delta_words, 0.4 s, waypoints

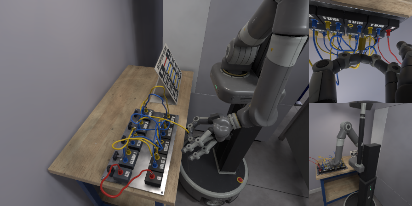R 133 567 447, -85 52 9, -10 1 -99, 0, tips 0 -10 158, 30 94 177, 0 7 160, -30 94 176. Base. Camera 747, -1 65 76, 100 2 0

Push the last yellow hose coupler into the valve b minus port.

R left 6 down 67 away 31 tipnear 1 ccw 4 tipleft 8t500517488i500500500m500474481r500500500 B500500500
